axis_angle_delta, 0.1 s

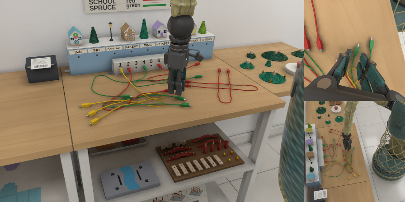R 550 -359 847, -1 0 -100, -9 100 1, 26. Camera 226 452 1299, 40 -76 -51, -88 -48 2

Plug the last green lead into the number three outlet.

position: -0.1 0.0 -2.1; rotation: 0.03 -0.99 -0.17 0.2
